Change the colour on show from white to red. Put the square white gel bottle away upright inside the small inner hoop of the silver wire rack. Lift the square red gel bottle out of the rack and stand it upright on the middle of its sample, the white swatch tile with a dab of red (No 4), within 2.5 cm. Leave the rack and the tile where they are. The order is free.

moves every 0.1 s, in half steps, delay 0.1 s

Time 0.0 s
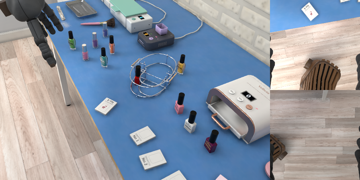C543 R487566209524596516551502414126t500425645i523574647m500574647r477574647e400547227 L452587384530595505522498402126t500576645i523426647m500426647r477426647e396514456

hold
Li500498499r500498499
Li500490495r500490495
Li500486493r500486493
Li500480489r500480489
Li500485491r500485491
Li500487491r500487491
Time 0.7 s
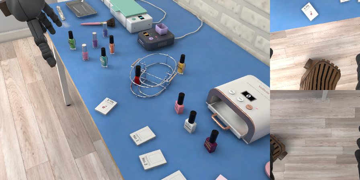C543 R487566209524596516551502414126t500425645i523574647m500574647r477574647e400547227 L452587384530595505522498402126t500576645i523406636m500426647r477406636e396514456

Li500491493r500491493
hold
Lt500499500m500501500
L505502504t500491500m500509500
L513506510501500498500t500488500m500512500
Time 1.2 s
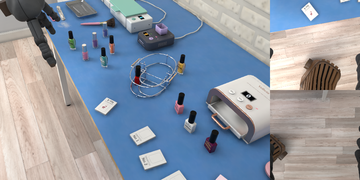C543 R487566209524596516551502414126t500425645i523574647m500574647r477574647e400547227 L452587384530595505522498402126t500575645i523398630m500427647r477398630e396514456

L531516519502500496500t500489500m500511500
L548524530503500497500t500491499m500511499
L557528541504502495500t500493500m500511500
L560530544503502493500t500494500m500511500
L562530545503504493500t500494500m500512500
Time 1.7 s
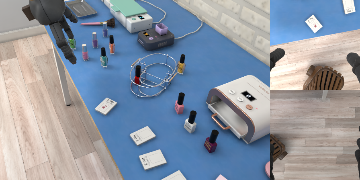C543 R487566209524596516551502414126t500425645i523574647m500574647r477574647e400547227 L464593393533594507521500402096t500560645i523399630m500446647r477399630e394518455

L562528545504504491500t500493499m500512500
R498498499 L562526543505504489500t500492499m500512500
L562526545505506489500t500492500m500505500
L563526547505506489500t500491500m500504500
L563526547505506489500t500491500
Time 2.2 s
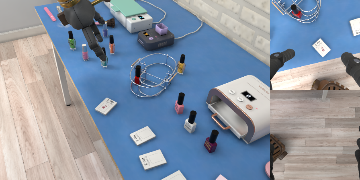C543 R487566209524596516551502414126t500425645i523574647m500574647r477574647e400547227 L482601405541591509516502401072t500550645i523399630m500461647r477399630e392527451

L558530548503504488500t500490500m500502500
L556532549503502488500t500499500i500499499m500507499r500499499
L555534551505502489500t500487499i500502501m500524495r500502501
L553538550505502489500t500498500i500499499m500503500r500499499
L548542546505504489500t500497500i500497497m500493501r500497497
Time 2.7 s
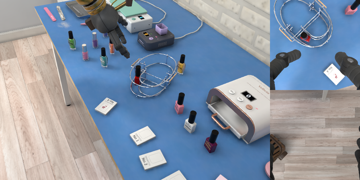C543 R487566209524596516551502414126t500425645i523574647m500574647r477574647e400547227 L498610419550586510513504401046t500539645i523401632m500475645r477401632e392538445

L544544542506504490500t500501500i500497498m500487502r500497498
L534538533506502491500i500496496r500496496
L523528522505502493500i500497497r500497497
L511514511i500498498r500498498
L501504503
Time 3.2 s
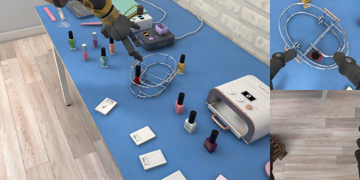C543 R487566209524596516551502414126t500425645i523574647m500574647r477574647e400547227 L508620428556582512510507401057t500538645i523398629m500464646r477398629e394548436

L500498500
hold
Lt500499500m500501500
L500506500t500495500m500505500
L500514500
L498528499t500495500m500505500
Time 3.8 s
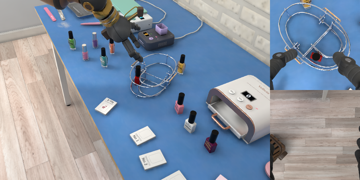C543 R487566209524596516551502414126t500425645i523574647m500574647r477574647e400547227 L508622428556582512511507401051t500536645i523398629m500467647r477398629e394550435

L498544499t500495500m500505500
L498554499t500495500m500505500
L498556499t500495500m500505500
L498546499t500495500m500505500
L498532499t500495500m500505500
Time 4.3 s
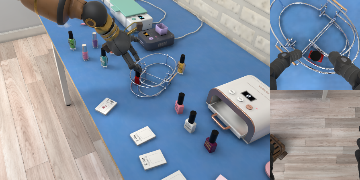C543 R487566209524596516551502414126t500425645i523574647m500574647r477574647e400547227 L508635428556582512511507401039t500530645i523398629m500473647r477398629e395556428

L498516499t500495500m500505500
Lt500494500m500505500
L500498500t500495500m500505500
Lt500495500m500505500
Lt500495500m500505500
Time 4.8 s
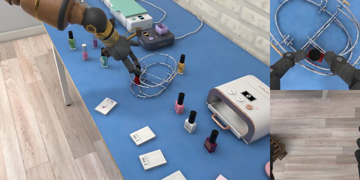C543 R487566209524596516551502414126t500425645i523574647m500574647r477574647e400547227 L508638428556582512511507401023t500522645i523398629m500481647r477398629e395558425

Lt500495500m500505500
Lt500495500m500505500
Lt500495500m500505500
Lt500498499m500503499
Lt500495498i500503503m500508497r500503503
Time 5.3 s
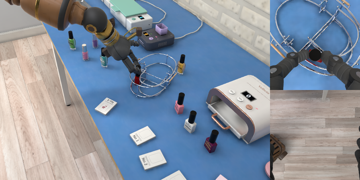C543 R487566209524596516551502414126t500425645i523574647m500574647r477574647e400547227 L508638428556582512511507401016t500518646i523398629m500484647r477398629e395558425

Lt500492496i500506505m500513494r500506505
Li500506505m500513494r500506505
L497496501t500491497i500506505m500514495r500506505
L495488502i500506505m500513495r500506505
L493482501i500507505r500507505
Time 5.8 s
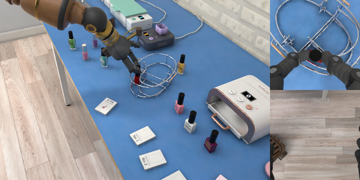C543 R487566209524596516551502414126t500425645i523574647m500574647r477574647e400547227 L507637428556582512511507401014t500517645i523404635m500486646r477404635e395558425

L493474501i500506504r500506504
L497460501
L499446502i500505503r500505503
L500436500i500505503r500505503
L491436490500506500500
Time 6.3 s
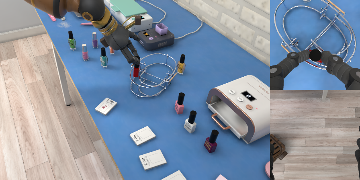C543 R487566209524596516551502414126t500425645i523574647m500574647r477574647e400547227 L507627429556582512511507401014t500517645i523412641m500486646r477412641e393553432

L481444477500512500500i500504502r500504502
L465466460500516500500
L451494441498520499500
L444512430498522499500i500503501r500503501
L441516428500522500500
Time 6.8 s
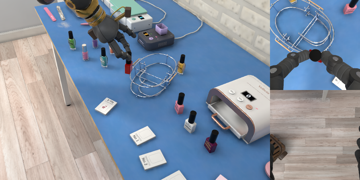C543 R487566209524596516551502414126t500425645i523574647m500574647r477574647e400547227 L498618418558582504497507400014t500517645i523418643m500486646r477418643e388543442

L441520428499522502500i500503501r500503501
L443524429499524502500i500503501r500503501
L451538439500522500500
L464558457498520499500
L478560476500516500500
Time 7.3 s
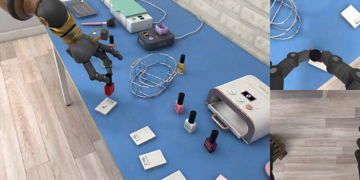C543 R487566209524596516551502414126t500425645i523574647m500574647r477574647e400547227 L483626399557582492476507403014t500517645i523422645m500486646r477422645e376550437

L491546490500510500500
L499530497
L500516500
hold
L499500502500502500500
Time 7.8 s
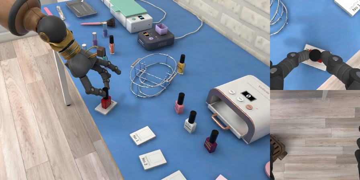C543 R487566209524596516551502414126t500425645i523574647m500574647r477574647e400547227 L481636396557582488470507405014t500517645i523422645m500486646r477422645e373557429

hold
hold
hold
L500500500500498500500t500496499m500506498
Lt500501500m500499500
L498500499500498500500t500502500m500498500
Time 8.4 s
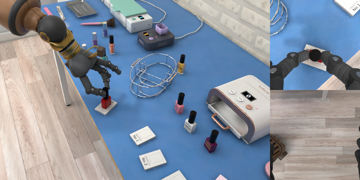C543 R487566209524596516551502414126t500425645i523574647m500574647r477574647e400547227 L481636397557581488470507405015t500518645i523422645m500485647r477422645e373557430

Lt500503500m500498500
Lt500504500m500497500
Lt500508500i500492496m500492500r500492496
L500498500t500516500i500486493m500484500r500486493
L500494500t500517500i500486492m500483500r500486492
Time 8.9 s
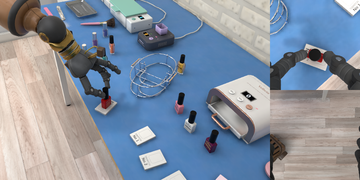C543 R487566209524596516551502414126t500425645i523574647m500574647r477574647e400547227 L481636397557582488470507405027t500524645i523418643m500478647r477418643e373557429

L500484500i500487491r500487491
L502474501i500488491r500488491
L510454497500502500500m500497500
L525438493500504500500i500494496r500494496
L552448483498506499500
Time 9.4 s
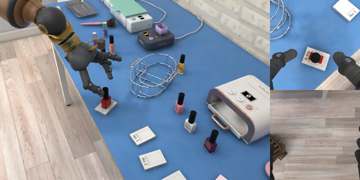C543 R487566209524596516551502414126t500425645i523574647m500574647r477574647e400547227 L483628396557582488469507405057t500538645i523399631m500464647r477399631e374553433

L578468473498506499500i500499499r500499499
L593486469501506498500
L596494466501506498500i500498498r500498498
L593498467499506497500
L593498469499506497500
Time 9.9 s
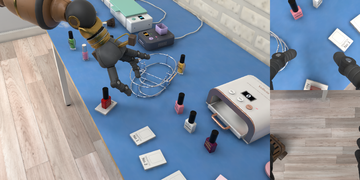C543 R487566209524596516551502414126t500425645i523574647m500574647r477574647e400547227 L508622388557580483463507407057t500539645i523399631m500463647r477399631e393562420

L593498469499506497500
L593496469499506497500
R500500500 L593498469501506498500
L593498469501506498500
L585500472499506497500
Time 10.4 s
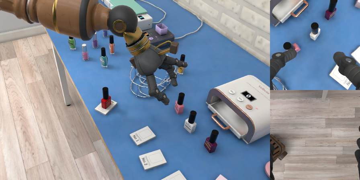C543 R487566209524596516551502414126t500425645i523574647m500574647r477574647e400547227 L535622379557579479457507410057t500539645i523399631m500463647r477399631e417563400

L573500476499504497500
L550504484501504498500
L527506492
L510504496
hold
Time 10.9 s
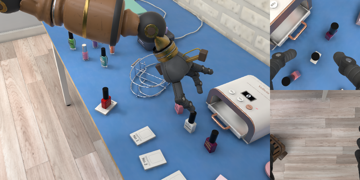C543 R487566209524596516551502414126t500425645i523574647m500574647r477574647e400547227 L547623374557579477455507411057t500539645i523399631m500463647r477399631e430557391

L499498502
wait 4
L499498502
hold
hold
hold
L498512499t500495500i500498498m500505500r500498498
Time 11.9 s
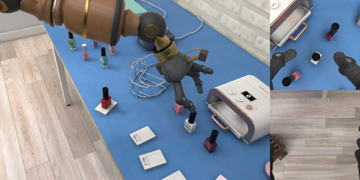C543 R487566209524596516551502414126t500425645i523574647m500574647r477574647e400547227 L547623375557579477455507411057t500539645i523399631m500463647r477399631e430557391

L501528498
L501548498t500495500m500505500
L501560498t500495500m500505500
L499554497t500495500m500505500
L500534500t500495500m500505500
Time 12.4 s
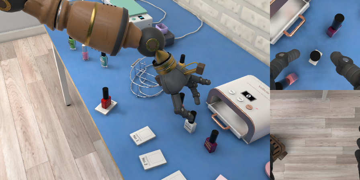C543 R487566209524596516551502414126t500425645i523574647m500574647r477574647e400547227 L548635374557579477455507411046t500533645i523400632m500469647r477400632e435554386

L497516501t500494500m500506500
L497504501t500494500m500506500
Lt500494500m500506500
Lt500494500m500506500
Lt500494500m500506500
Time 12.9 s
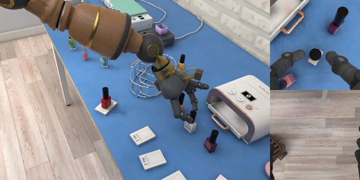C543 R487566209524596516551502414126t500425645i523574647m500574647r477574647e400547227 L547638375557579477455507411028t500524645i523400632m500479647r477400632e438552384

Lt500494500m500506500
Lt500494500m500506500
Lt500494500m500506500
Lt500494500m500506500
Lt500497499m500505498
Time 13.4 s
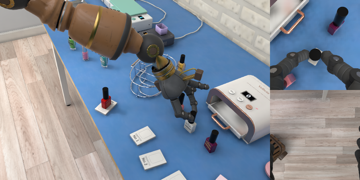C543 R487566209524596516551502414126t500425645i523574647m500574647r477574647e400547227 L547638374557579477455507411016t500518646i523400632m500484648r477400632e438552384

Lt500495497i500500499m500510495r500500499
Lt500492496i500503503m500515493r500503503
Li500506505m500514494r500506505
L500496500t500490497i500506504r500506504
L500486500t500491497i500506504r500506504
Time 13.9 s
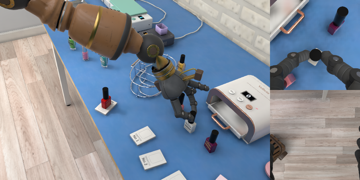C543 R487566209524596516551502414126t500425645i523574647m500574647r477574647e400547227 L547638374557579477455507411014t500518645i523405635m500486647r477405635e438552384

L499474502i500505503r500505503
L497456503500496500500i500507504r500507504
L494438504500490500500
L482436518500486500500i500507504r500507504
L461446538500484500500i500506503r500506503
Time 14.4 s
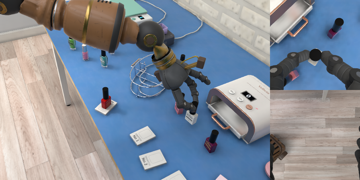C543 R487566209524596516551502414126t500425645i523574647m500574647r477574647e400547227 L547627375558579480460507409014t500517645i523415641m500486647r477415641e431557388

L444460553498482499500
L435478564498480499500i500504502r500504502
L434490572500480500500
L440494579500480500500
L448496585500478500500
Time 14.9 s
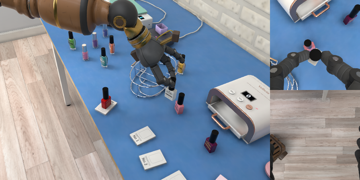C543 R487566209524596516551502414126t500425645i523574647m500574647r477574647e400547227 L530619392561579491477507403014t500517645i523421645m500486647r477421645e412563407

L457496590500478500500
L464496589500480500500
L469500582500482500500
L475506566500486500500
L486512540500490500500
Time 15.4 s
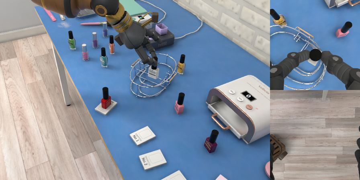C543 R487566209524596516551502414126t500425645i523574647m500574647r477574647e400547227 L519619418562579504497507400014t500517645i523421645m500486647r477421645e400555427

L492514519500494500500
hold
hold
L500498500
hold
